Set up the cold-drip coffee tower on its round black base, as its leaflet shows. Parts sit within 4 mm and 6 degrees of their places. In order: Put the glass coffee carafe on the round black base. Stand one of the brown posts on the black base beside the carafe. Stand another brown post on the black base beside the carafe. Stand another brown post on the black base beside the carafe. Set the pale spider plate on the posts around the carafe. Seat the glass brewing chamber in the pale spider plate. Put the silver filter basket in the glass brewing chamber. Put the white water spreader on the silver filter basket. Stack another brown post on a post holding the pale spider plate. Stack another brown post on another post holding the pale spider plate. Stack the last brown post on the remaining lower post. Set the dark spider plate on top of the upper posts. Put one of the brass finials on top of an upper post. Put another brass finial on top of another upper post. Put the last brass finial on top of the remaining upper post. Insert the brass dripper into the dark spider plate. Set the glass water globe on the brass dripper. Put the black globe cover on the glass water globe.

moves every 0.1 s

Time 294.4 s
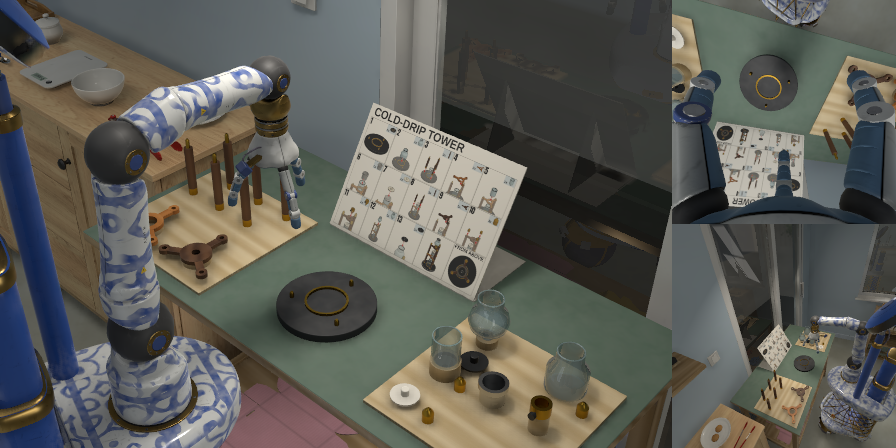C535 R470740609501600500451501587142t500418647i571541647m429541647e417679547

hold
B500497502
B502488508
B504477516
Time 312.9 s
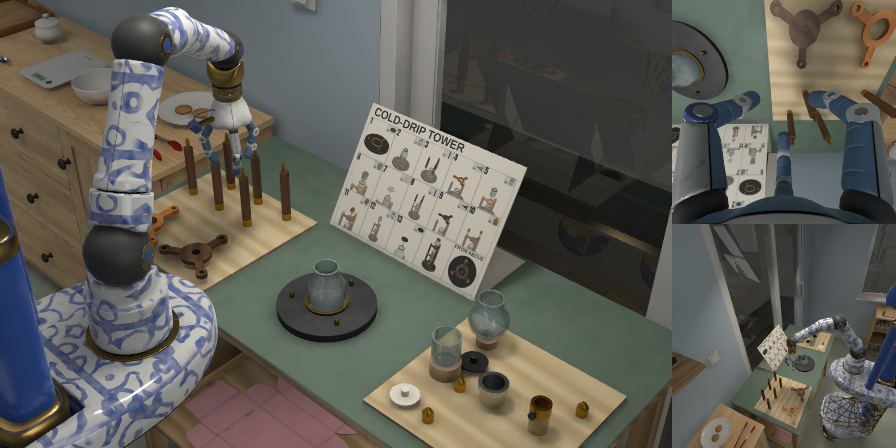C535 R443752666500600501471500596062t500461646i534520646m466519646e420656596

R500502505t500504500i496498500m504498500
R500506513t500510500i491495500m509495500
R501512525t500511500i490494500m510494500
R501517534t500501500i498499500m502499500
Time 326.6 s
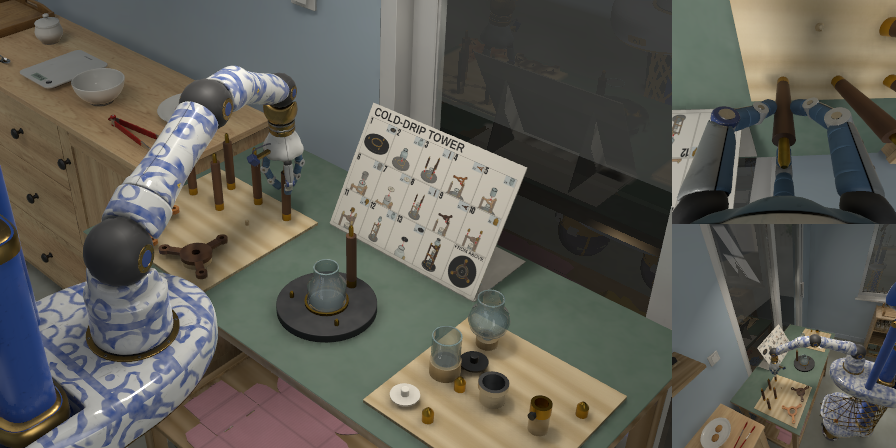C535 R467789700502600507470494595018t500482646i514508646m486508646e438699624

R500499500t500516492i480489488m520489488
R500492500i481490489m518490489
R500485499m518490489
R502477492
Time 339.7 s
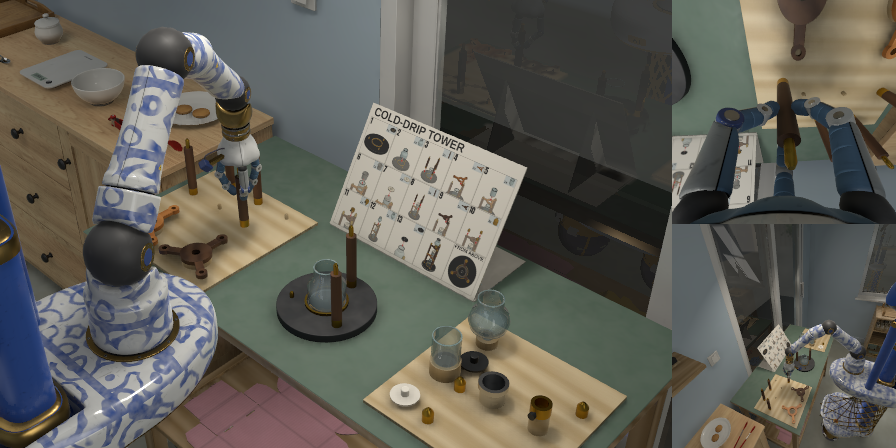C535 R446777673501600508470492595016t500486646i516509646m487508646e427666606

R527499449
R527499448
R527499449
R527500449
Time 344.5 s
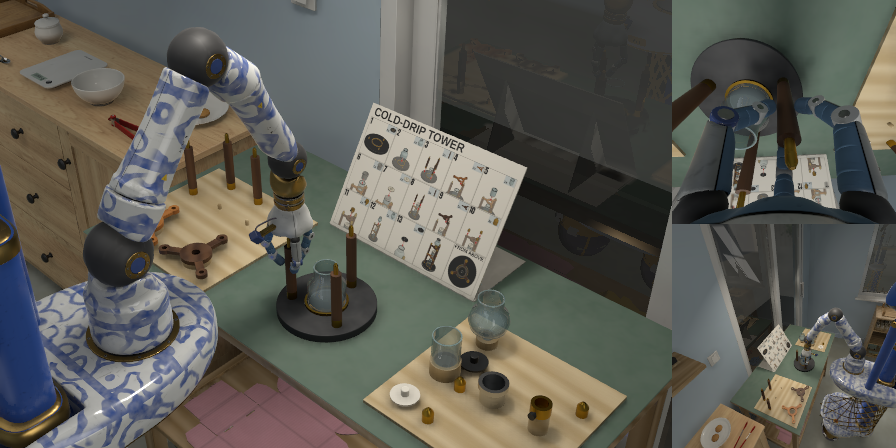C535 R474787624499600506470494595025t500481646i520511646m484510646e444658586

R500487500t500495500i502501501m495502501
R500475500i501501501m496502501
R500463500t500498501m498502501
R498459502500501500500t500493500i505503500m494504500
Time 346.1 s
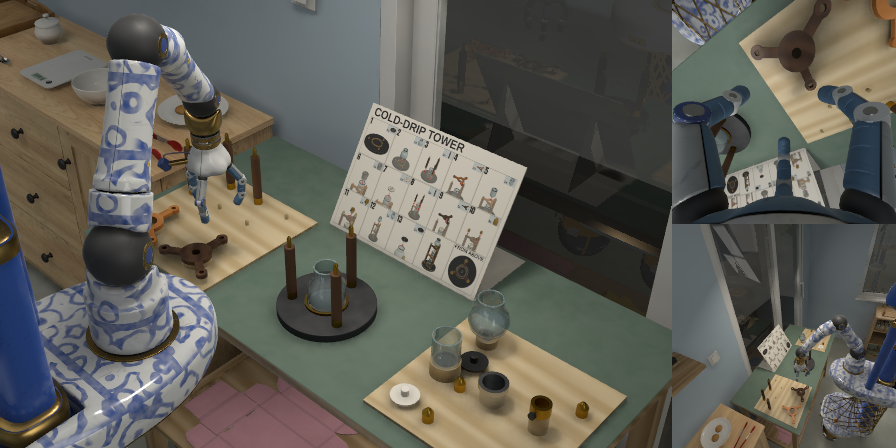C535 R429774658501600502524497597085t500449647i544525647m456525647e418656596

R459518531499517501500
R460518531500517501500
R459518531500517501500
R459519532500516501500
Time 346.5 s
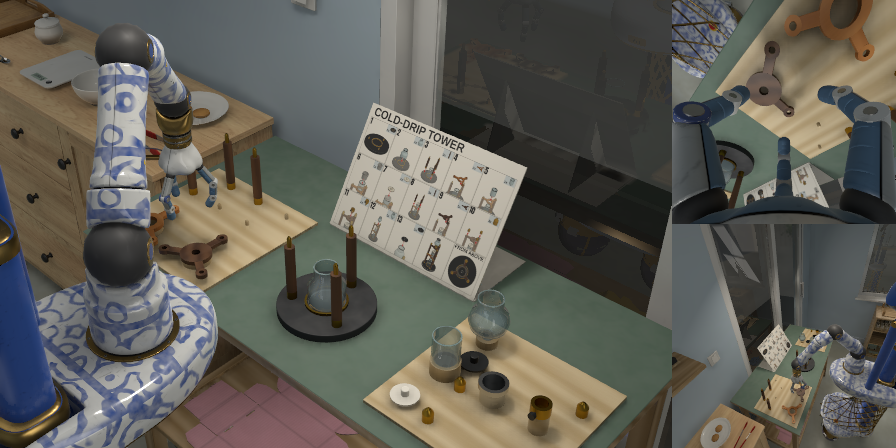C535 R412782671500600500547499588085t500449647i544525647m456525647e409665608

R461520531500514500500
R461522531500513500500
R461522530500512501500
R465521527501511501500
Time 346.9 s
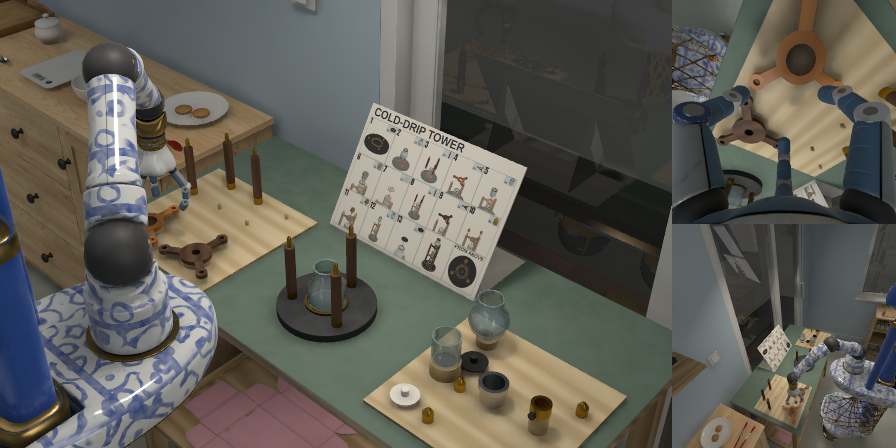C535 R397790682500600499561500579085t500449647i544525647m456525647e399678618

R471519523501508500500
R479515516501505500500
R488511510501503501500
R495506505
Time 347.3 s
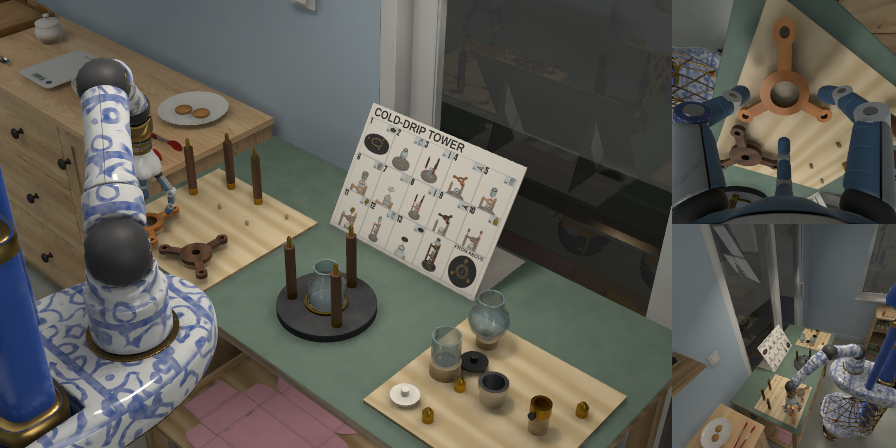C535 R387797690500600500568500573085t500449647i544525647m456525647e394688623

hold
R500500500500500500500
hold
hold
R500504500
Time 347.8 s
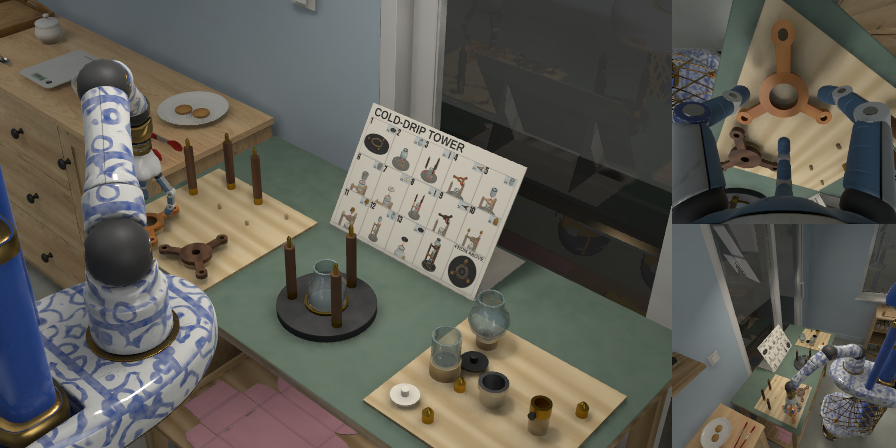C535 R387797690500600500568500573085t500449647i544525647m456525647e393689623

R500509500
R499515500
R499517500
R499516500
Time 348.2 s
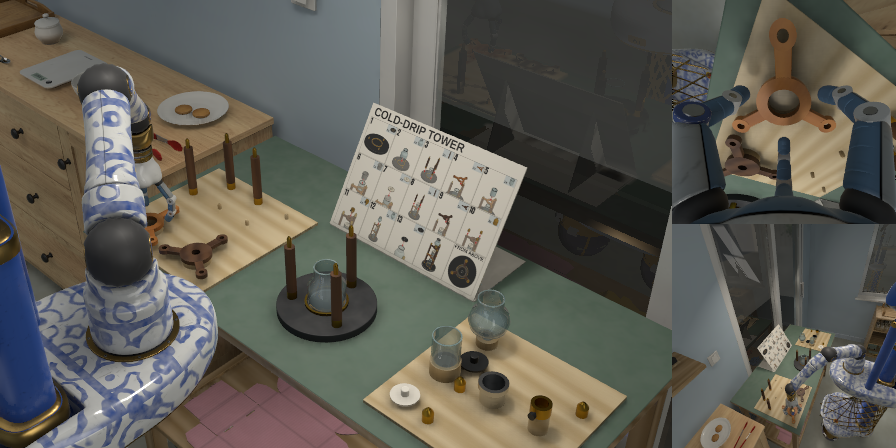C535 R387801690500600500568500573085t500449647i544525647m456525647e393692625

R500513500t500503500i498499500m502499500
R500509500t500505500i496498500m504498500
R500505500t500505500
Rt500505500i496497500m504497500
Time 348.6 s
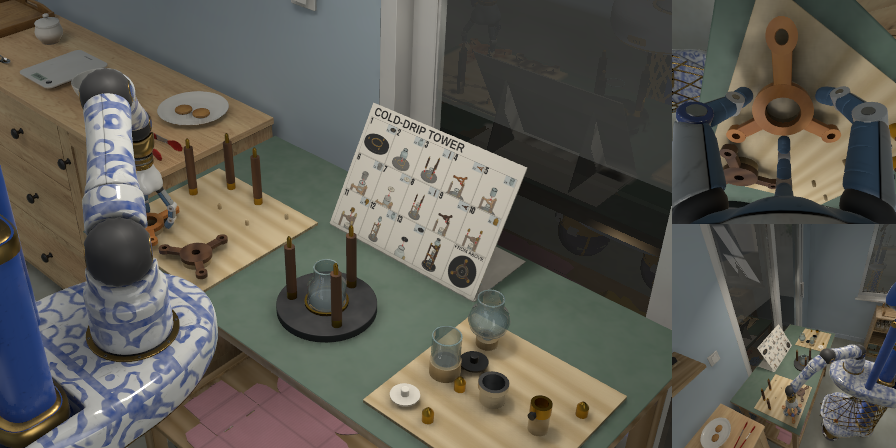C535 R387807690500600500568500573078t500453647i541524647m459524647e393695626

Rt500505500i496497500m504497500
Rt500505500i496497500m504497500
Rt500505500i495498500m505498500
Rt500505500i495498500m505498500
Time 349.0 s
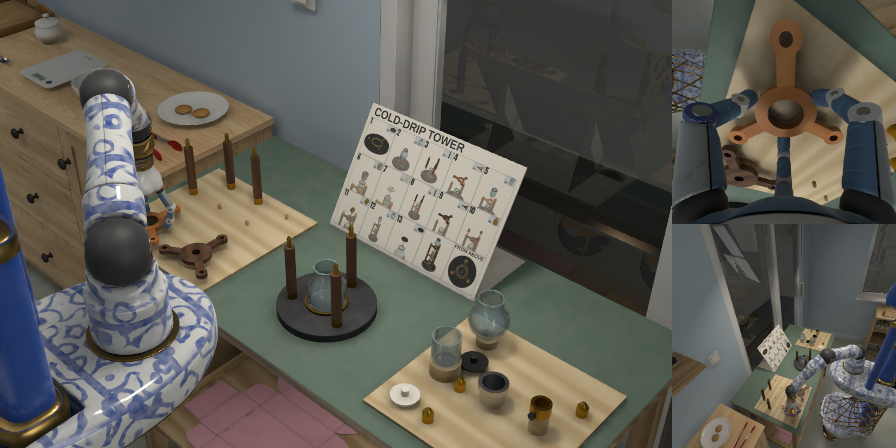C535 R387807690500600500568500573067t500459647i537521647m464521647e393695626

Rt500502500i499500500m505498500
Rt500504499i495497499m505497499
Rt500511497i486492496m513492496
R500499500t500517495i478487493m520488493
R500493500t500517495i478487492m521487492
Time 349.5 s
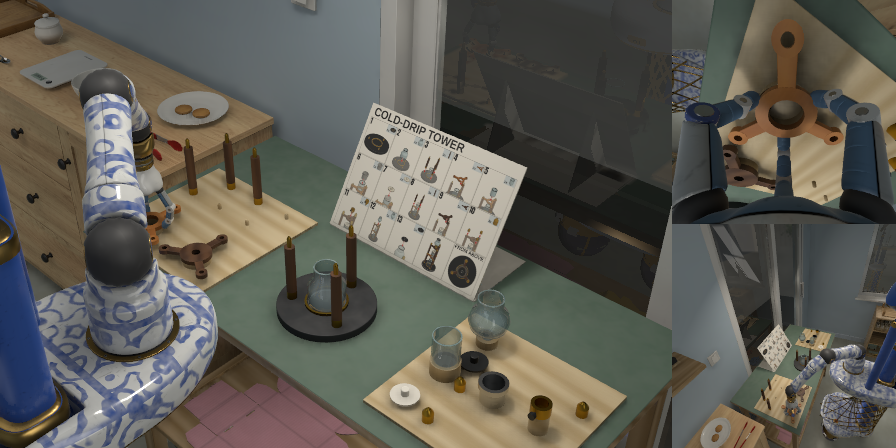C535 R387807690500600500568500573063t500462646i535520646m466519646e393695626

R502484498m521488493
R510473493
R520465486i479487493m521489493
R529464480
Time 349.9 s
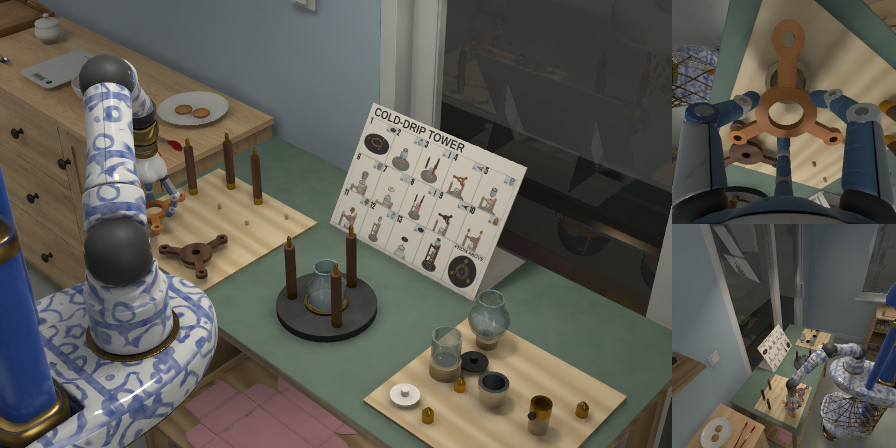C535 R392795686500600500568500573062t500462646i535520646m466519646e395686622

R536467475
R540471473e517466478
R541474472
R542476471
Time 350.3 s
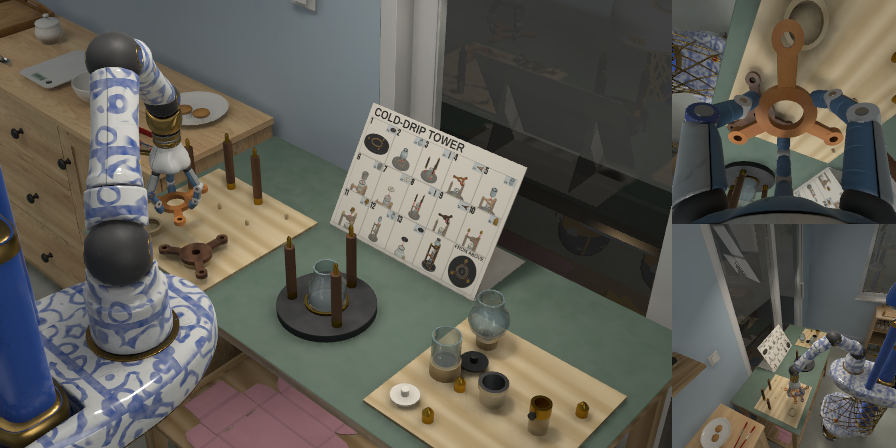C535 R409783675500600501568500573062t500462646i535520646m466519646e403671613

R544478470
R545479470
R545480470
R544482470
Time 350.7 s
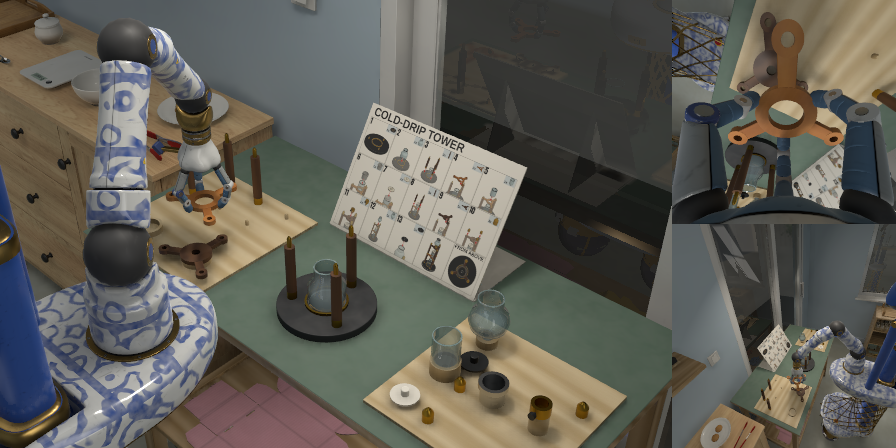C535 R427775663499600500568500573062t500462646i535520646m466519646e412661603

R544484470
R545485469
R546485469
R545486469
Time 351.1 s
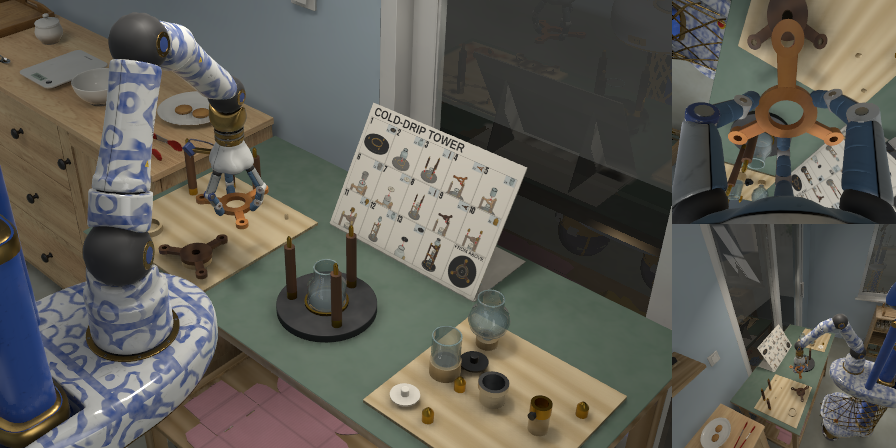C535 R446769650500600500568500573062t500462646i535520646m466519646e419655594

R545487469500500500500m522490493
R545488469
R545490469
R546491469
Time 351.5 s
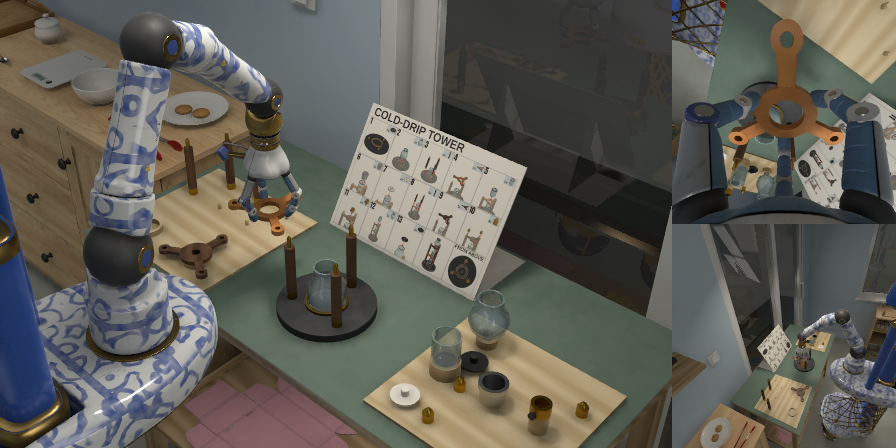C535 R465764637499600500568500573062t500462646i535520646m466520646e426652586

R547492469
R546495469
R545498469500500499500
R540503473
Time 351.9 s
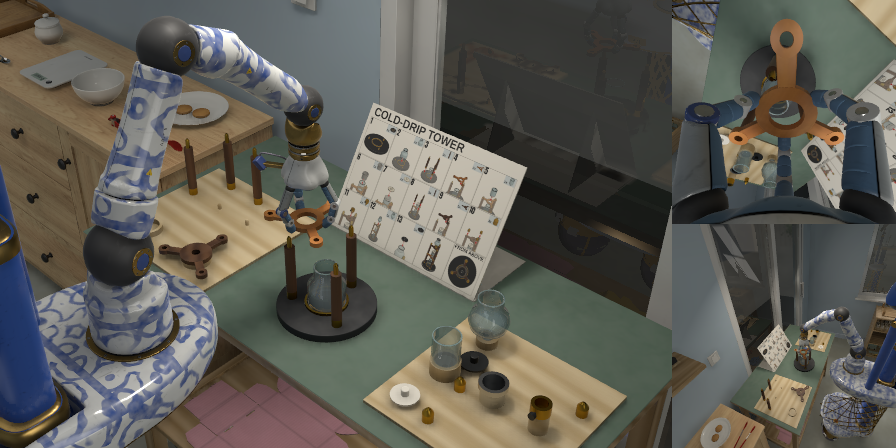C535 R484762624499600501568500573062t500462646i535520646m466520646e433652582

R532507478
R521510486
R510510493
R503507498
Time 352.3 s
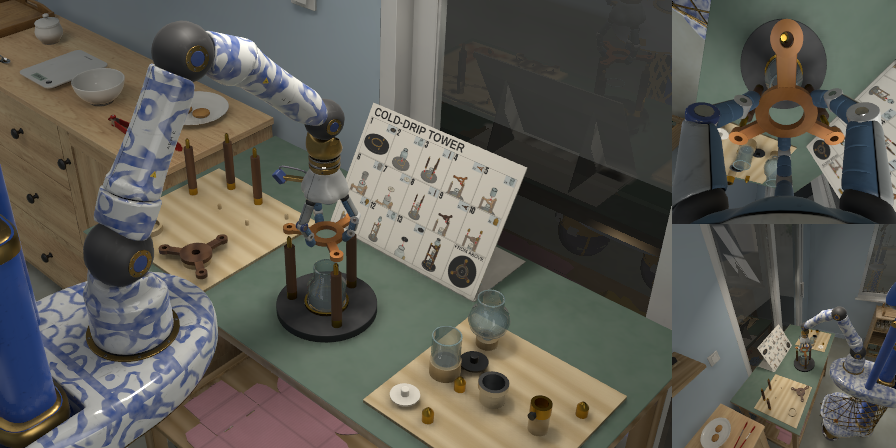C535 R492766619499600500568500573062t500462646i535520646m466520646e439654583

hold
R500500500
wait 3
R499500499
R499502499499500500500i478489493m521488493
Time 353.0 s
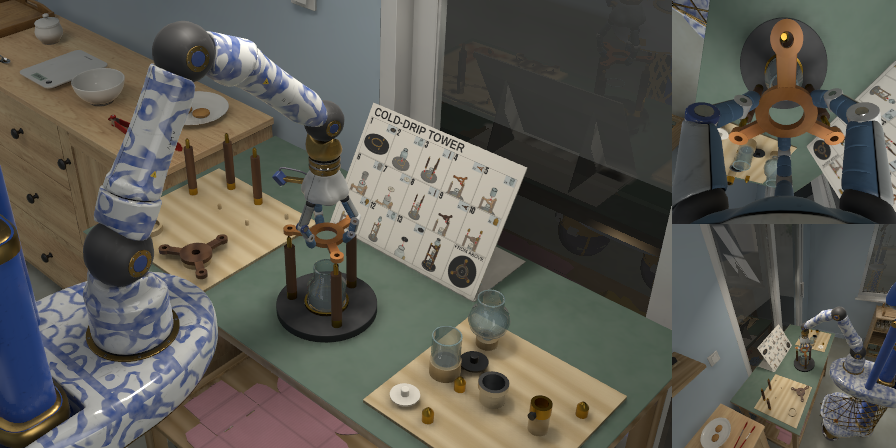C535 R492767619500600500568500573062t500462646i535520646m466520646e439654583

R499504499e499502505
R499505499e499503505
R500505499
R500504499
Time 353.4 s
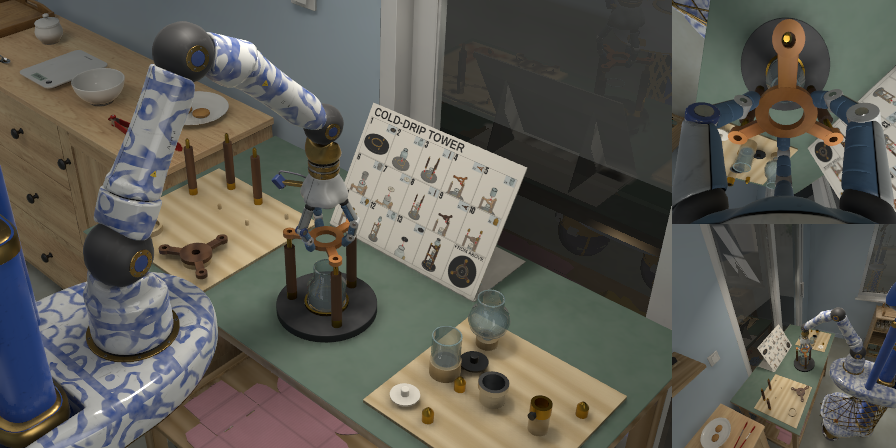C535 R492769619500600499568501573062t500462646i535521646m466519646e439655585

R500504500
R499505500
R500505500
R500505499
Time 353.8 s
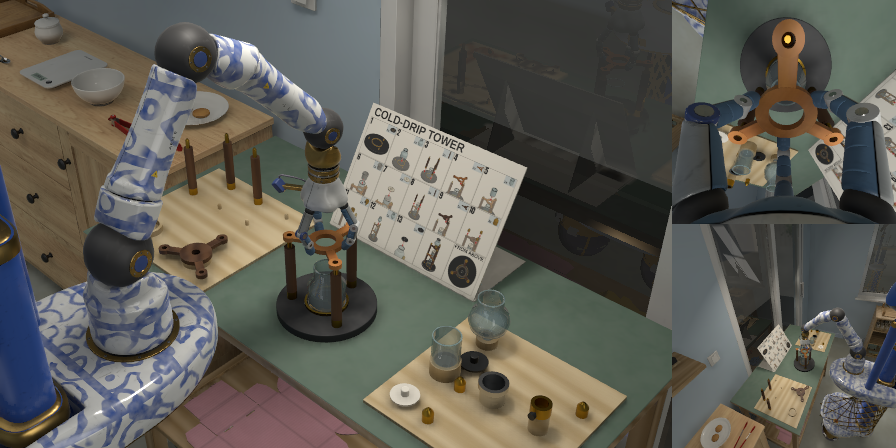C535 R491771619500600499568501573062t500462646i535520646m466519646e440656585

R500505500i479487493m522490493
R500505500
R500505500
R500505499
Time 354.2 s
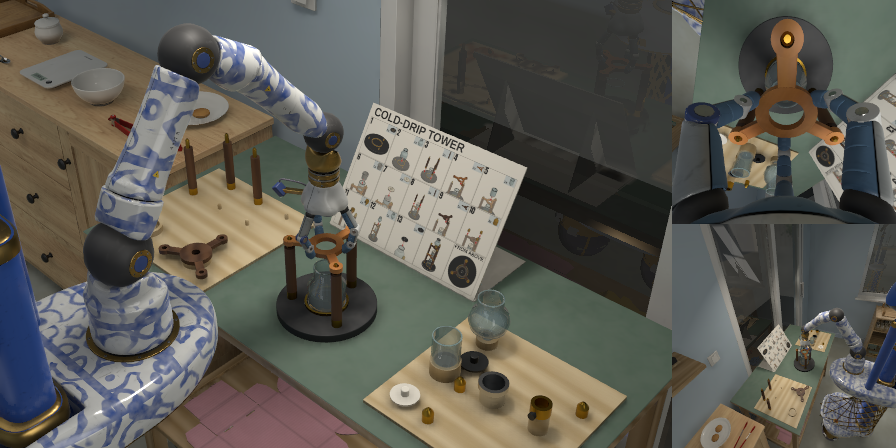C535 R492773619500600499568501573062t500462646i535520646m466520646e440657586

R500504500
R500504500
R500505500
R500505499
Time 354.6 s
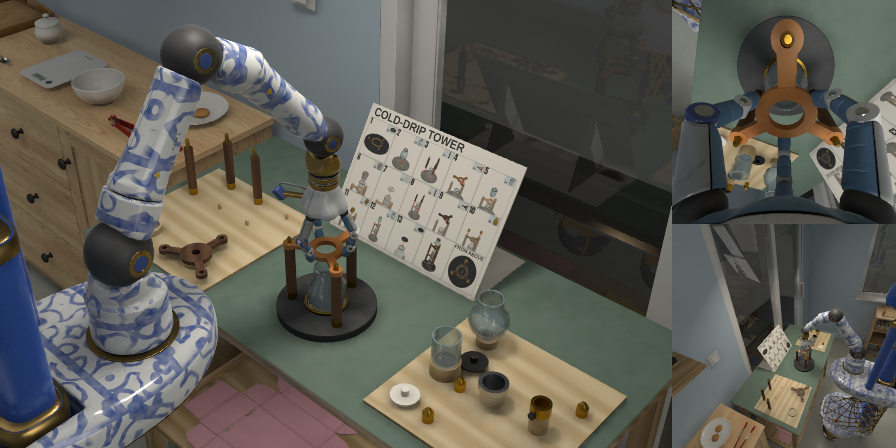C535 R491775619500600499568501573062t500462646i535520646m466520646e441658587

R500504499
R500500500
hold
R500500500
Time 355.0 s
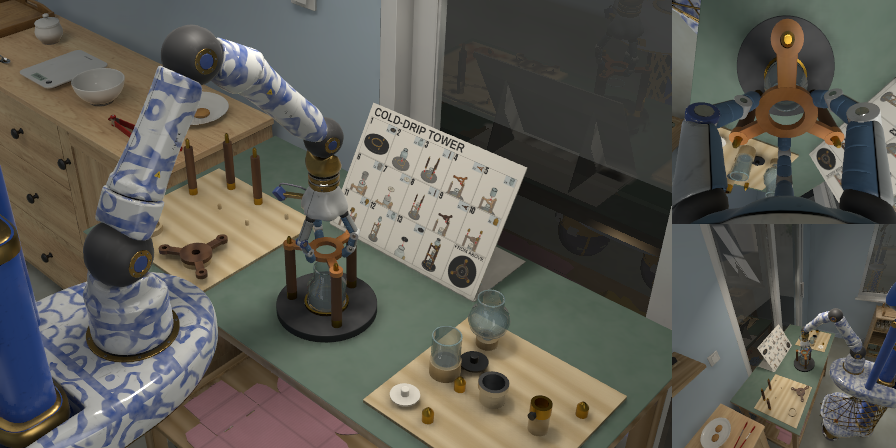C535 R491775619500600499568501573063t500462646i535520646m466520646e441658587

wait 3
Rt500510497i485492496m514492496
Rt500502500i496498500m503498500
Rt500499500i501500500m499500500
Rt500499500i501501500m499501500
Rt500499500i501501500m499501500
Rt500498500i501501500m499501500
Ri501501500m499501500
hold
R500498500t500496500i503501500m497502500
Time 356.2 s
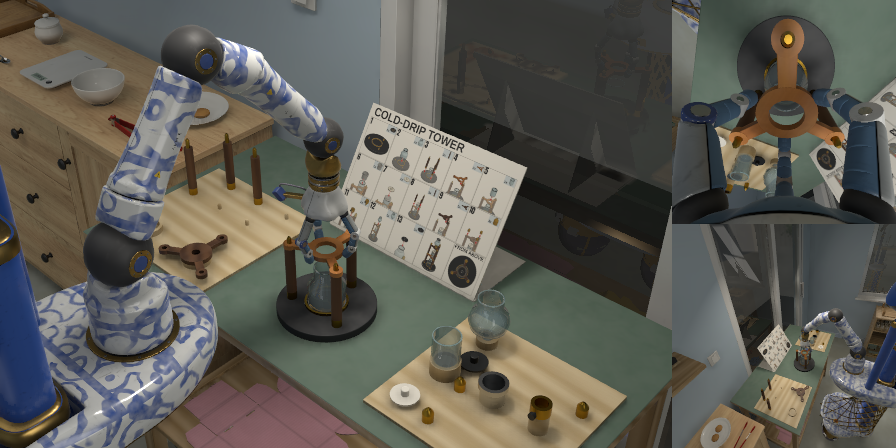C535 R491775619500600499568501573070t500458646i538522646m464522646e441658587

R500491499500499500500t500495500m496502500
R504482497500497500500t500500501i499499500m500499500
R512474490500493500500t500502500
R522472482500489501500
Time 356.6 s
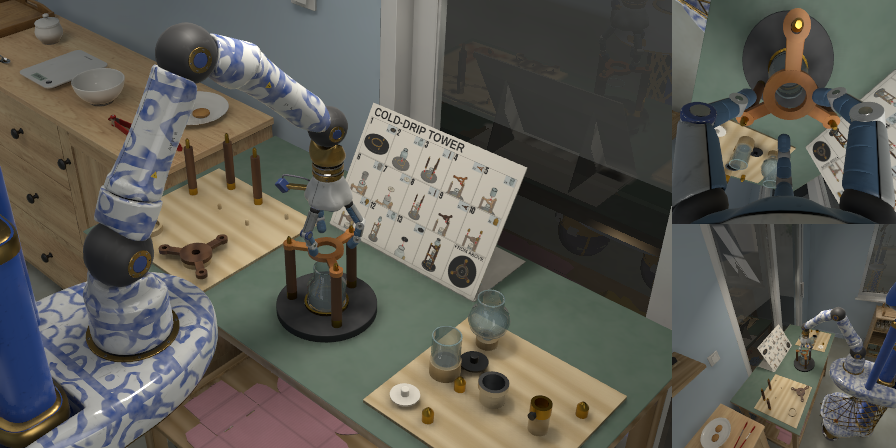C535 R495767616500600499563501578071t500457647i538522647m462522646e440655584

R532479473500485501500
R539489468500482500500i499500500
R540498467500481500500
R538502468500481500500
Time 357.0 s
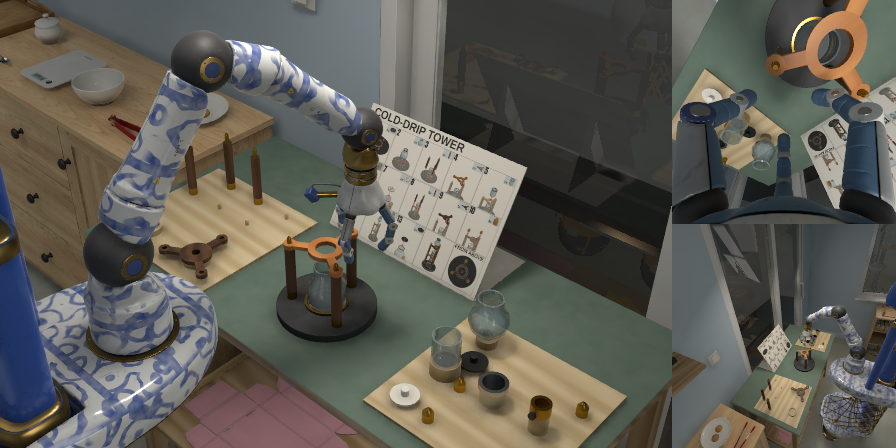C535 R510763603499600499541501591070t500457646i538522647m463521646e447656578

R537505469500480499500
R535507469500480499500
R534509471500480499500
R534511471501481499500
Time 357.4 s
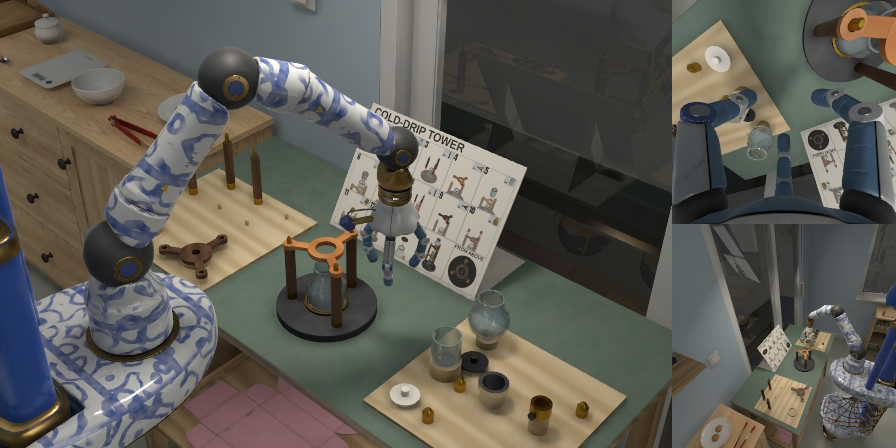C535 R525766591499600499513501599070t500457646i538522647m463521646e458661573

R535513471501480499500
R536515469500480499500
R537518468500481499500
R537520468500482499500
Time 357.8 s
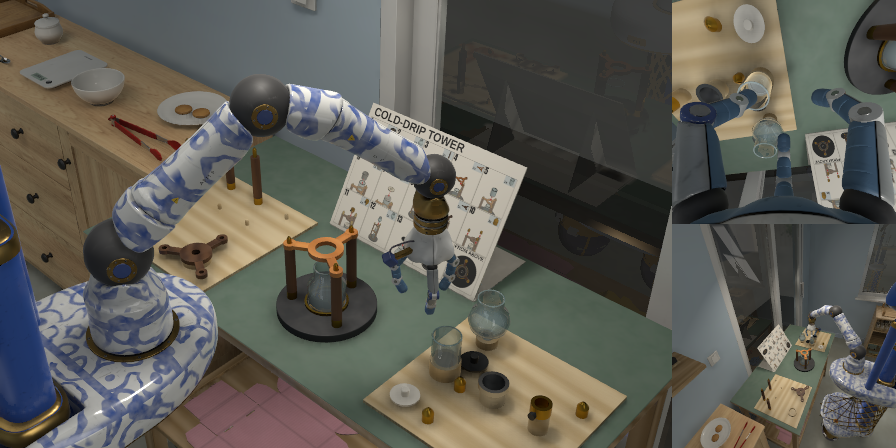C535 R541773578499600499485501599070t500457646i537522647m463521646e470669567

R533522471501485499500
R525521478501489499500
R516518486500493499500
R508513494
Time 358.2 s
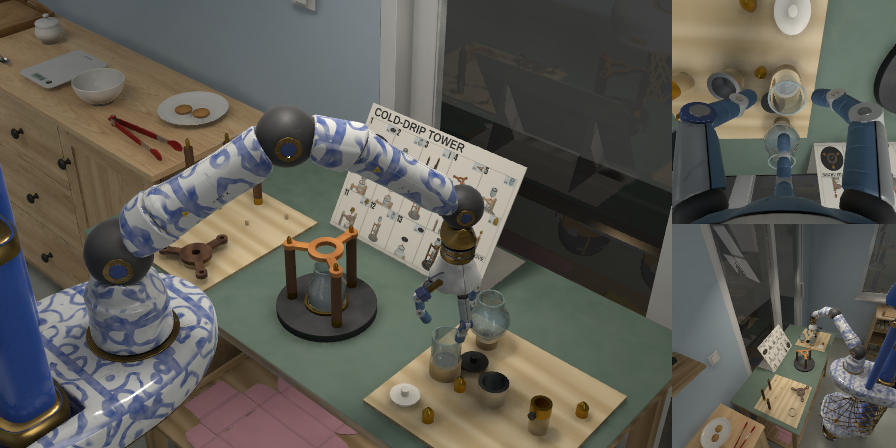C535 R550781570499600500470500596070t500457646i537522647m463521646e479680561

R502506499500499499500
hold
R500500500
hold
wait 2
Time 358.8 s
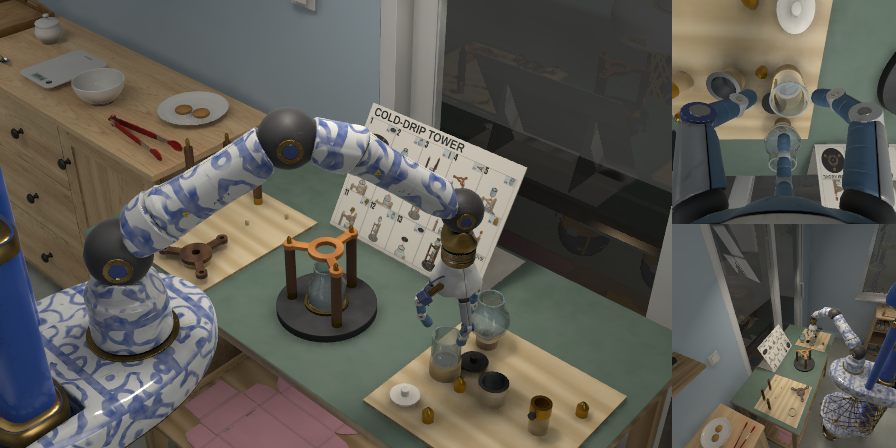C535 R550782569500600500470500595070t500457646i537522647m463521646e480681561

R499504500
R497509501
R496514502
R495517503
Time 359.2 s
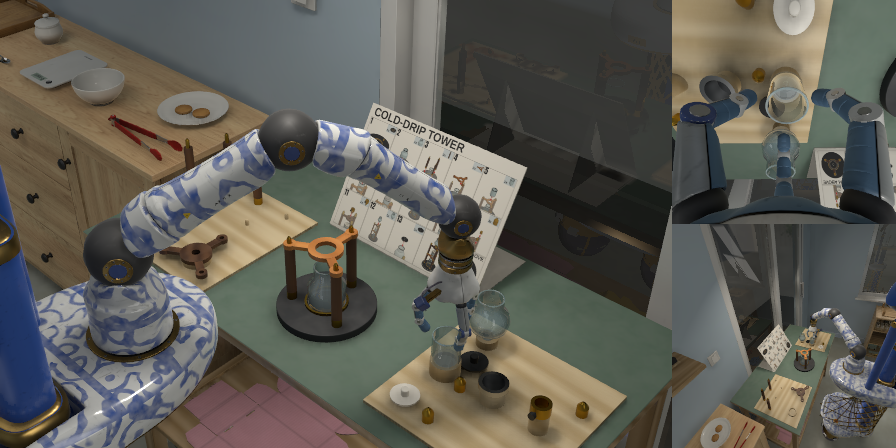C535 R549786570500600500470500595070t500457646i537522647m463521646e481682562

R497516502
R498513500t500502500i498499500m502499500e503506505
R500509499t500505500i496498500m504498500
R500506500i496498500m504498500
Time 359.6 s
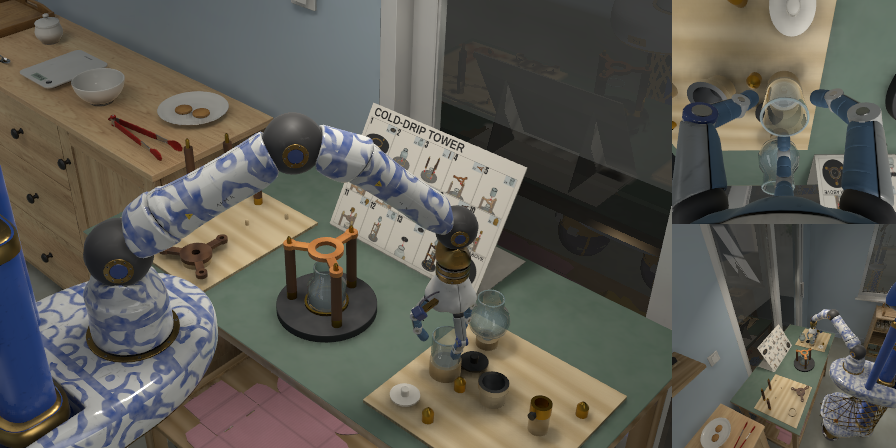C535 R549792570500600500470500595064t500460646i535520647m465520647e482684563

Rt500505500i496497500m504498500
Rt500505500i496497500m504498500
Rt500505500i496497500m504498500
Rt500505500i495498500m504497500
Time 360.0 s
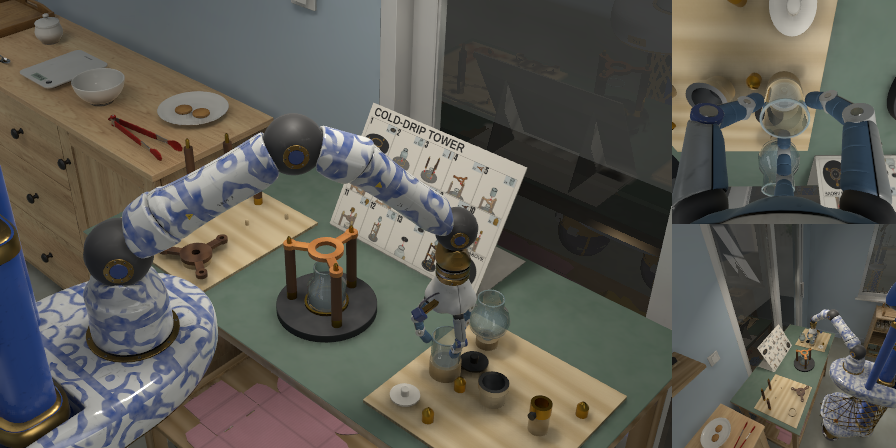C535 R549792570500600500470500595053t500467647i530517647m469518647e482684563

Rt500505500i495498500m500499500
Rt500503499i495498499m505497499
Rt500511496i485491494m516491494
Rt500519493i476486489m526485489
R500499500t500521492i473484487m528484487
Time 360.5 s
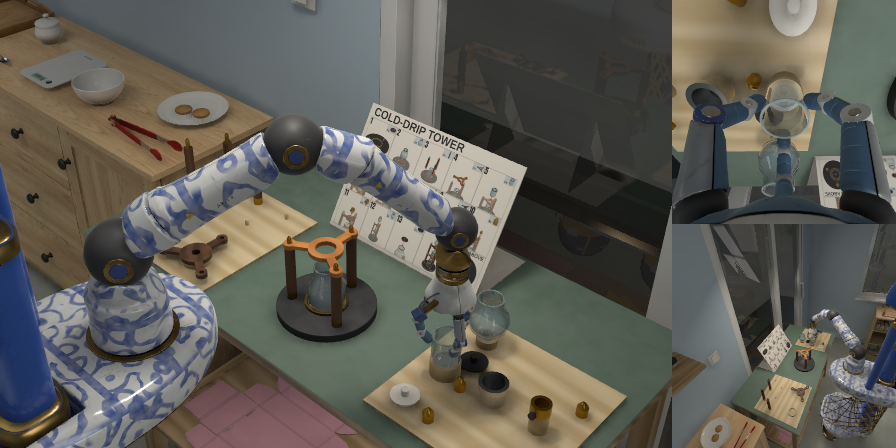C535 R549792570500600500470500595050t500469646i529516646m470517646e482684563

R500493500i473485487
R500485500
R499471501
R498460502
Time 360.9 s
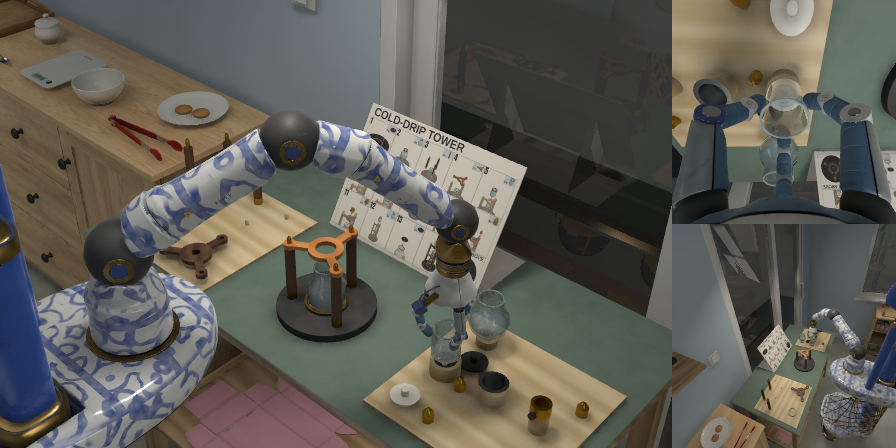C535 R549786570500600500470500595049t500469646i529516646m471517646e480681563

R493453506
R486452512
R478455519
R473461525
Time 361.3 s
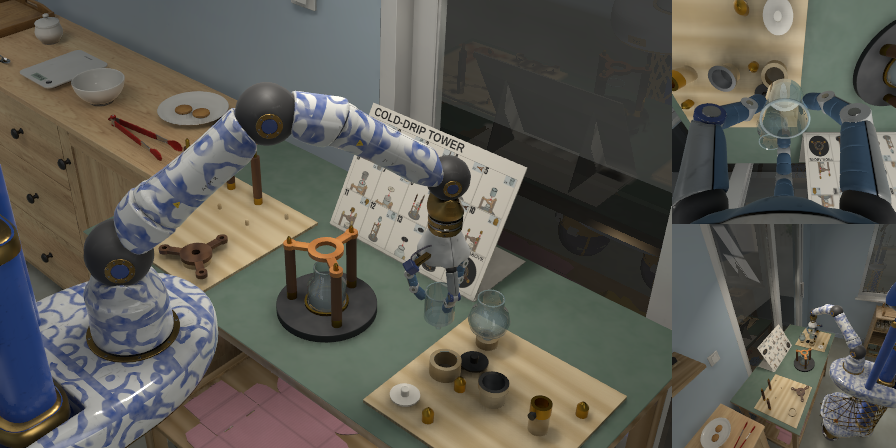C535 R543767575500600500470500595049t500469646i529516646m471517646e470669564

R469469528
R466473530
R463477532
R461480534
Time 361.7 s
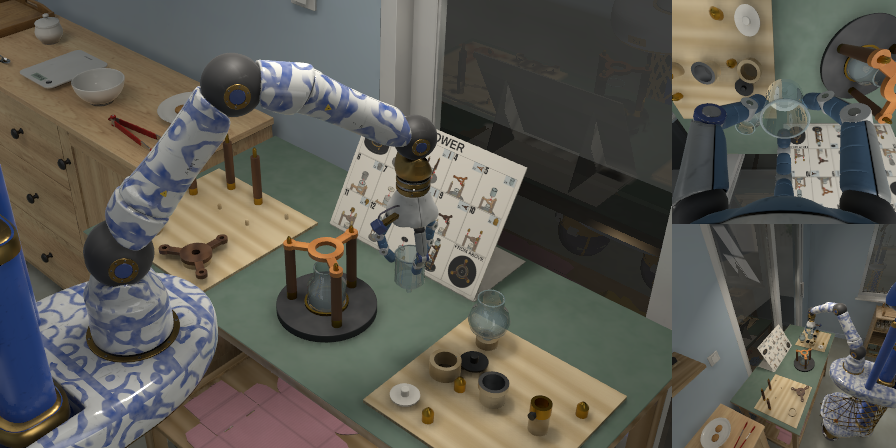C535 R529755587501600500470500595049t500469646i529516646m471517646e458659567

R461484535
R461487535
R461490535
R460492535
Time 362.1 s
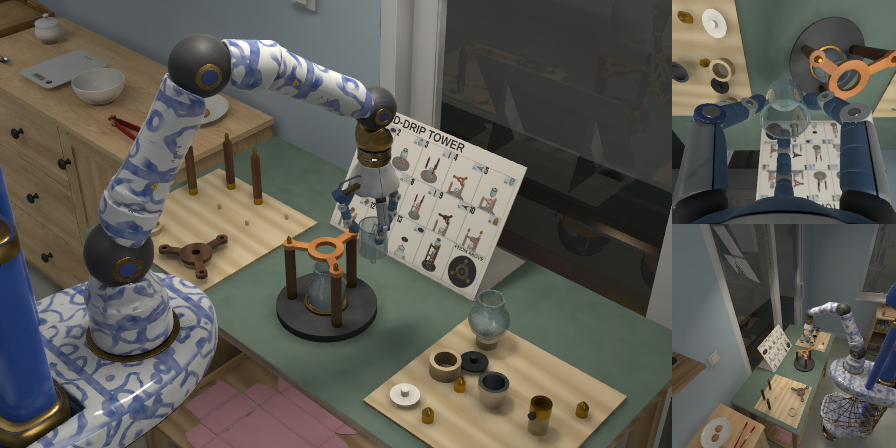C535 R513750601501600500470500595049t500469646i529516646m471517646e446653569

R460495535499500501500
R461499534
R465504530
R472507523
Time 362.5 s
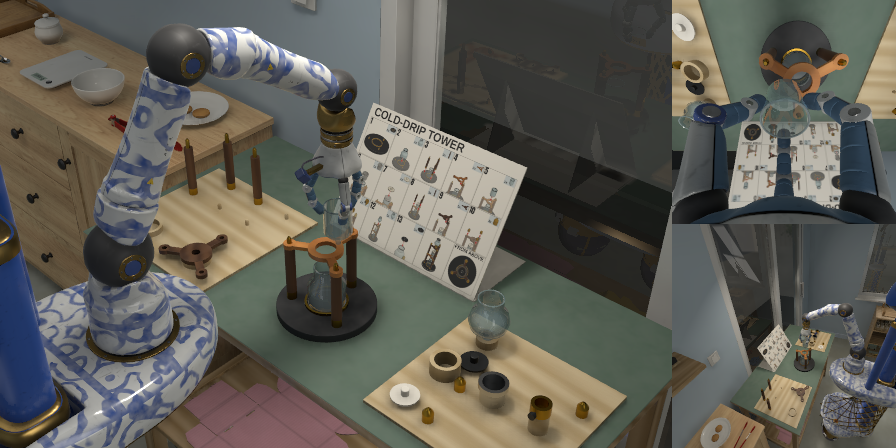C535 R497749615501600499470501595049t500469646i529516646m471517646e439650572

R483508515
R491508508
R497505503
Ri473487487m527485487
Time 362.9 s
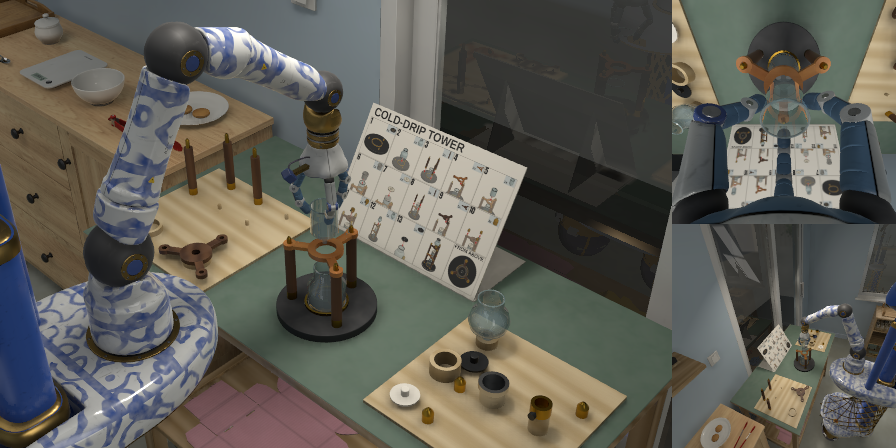C535 R492753619500600499470501595049t500469646i529516646m471517646e438651573

hold
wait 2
R500501499
R501502499
R502503499
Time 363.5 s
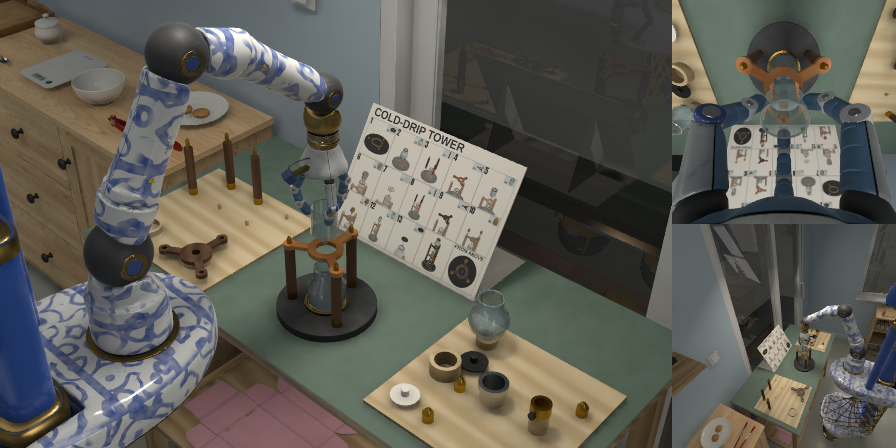C535 R492753619500600499470501595049t500469646i529516646m471517646e438651573

R501504499
R500505499
R500505500
R500504500
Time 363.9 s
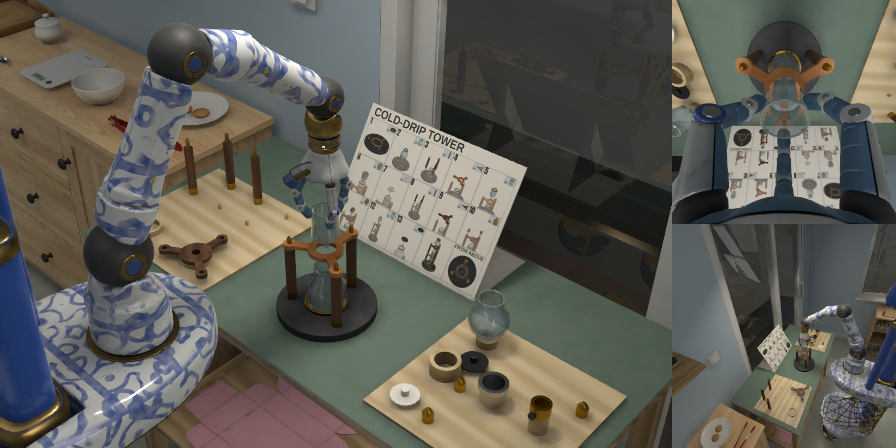C535 R492755619500600499470501595049t500469646i529516646m471517646e439651574

R500504500
R500504500
R500505500
R500505500
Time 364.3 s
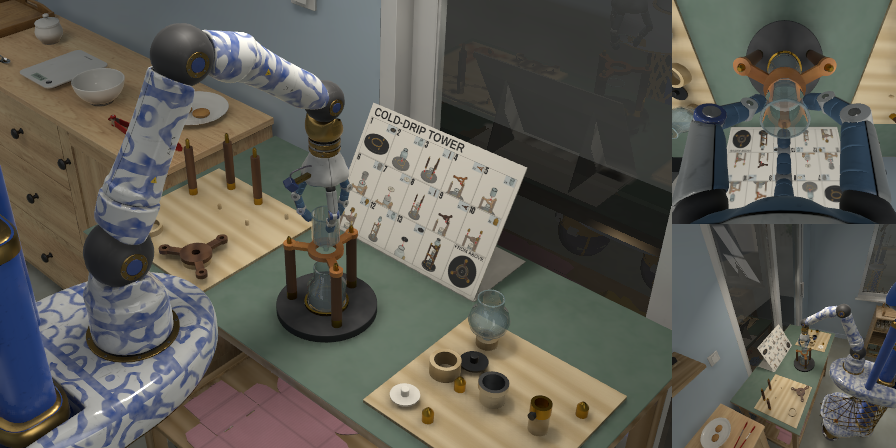C535 R492757619500600499470501595049t500469646i529516646m471517646e440652575

R500504499
R500504500
R500504500
R500505500
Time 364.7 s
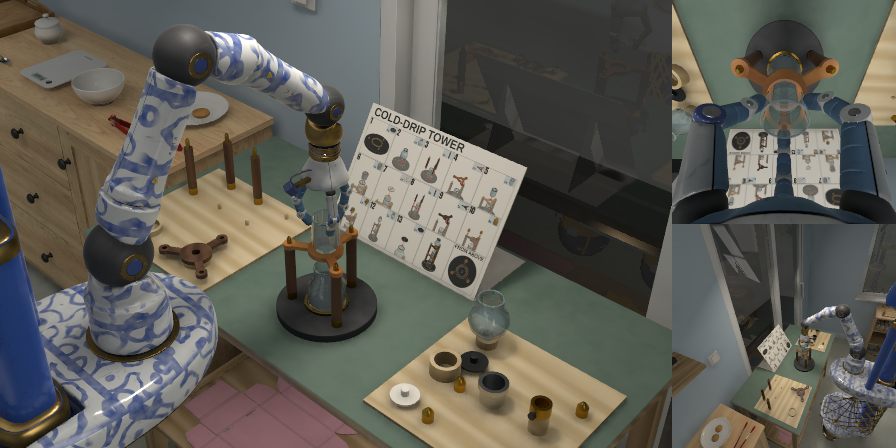C535 R492759619500600499470501595049t500469646i529516646m471517646e441652575

R500505499
R500504499
R500504500
R500505500m527486488
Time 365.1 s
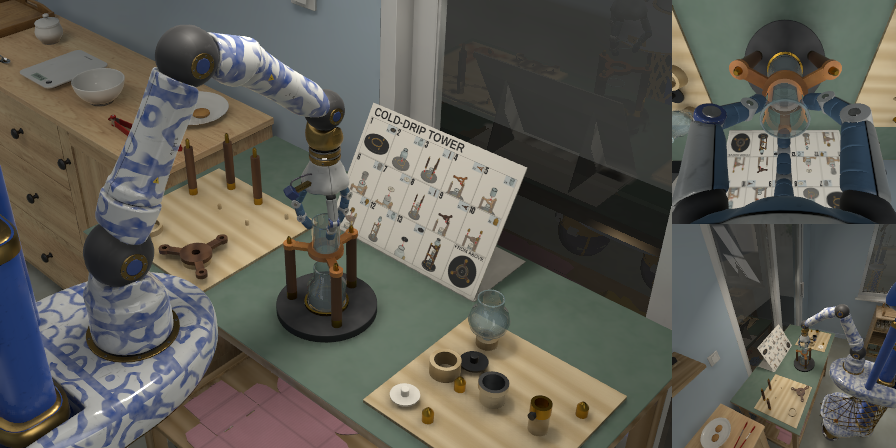C535 R492762619500600499470501595049t500469646i529516646m471517646e442653576

R500505500
R499503500
R500499500
R500499500
